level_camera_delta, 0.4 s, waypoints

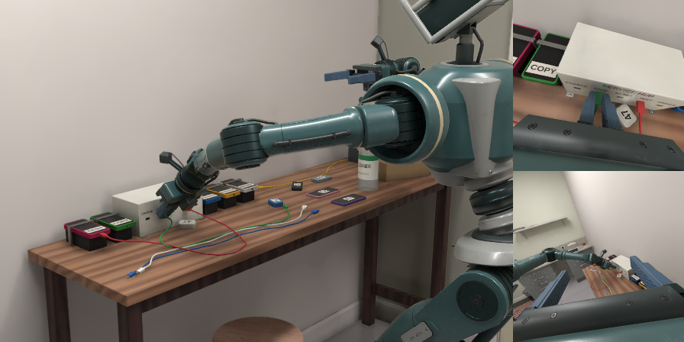R 220 227 1848, -91 7 -42, -42 5 91, 110. L -234 544 1694, -52 71 48, 68 0 73, 13. Base. Camera 599, 0 25 97, 100 0 0

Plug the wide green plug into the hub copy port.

R499501501500500500500 L488494510502500502487 B500500500
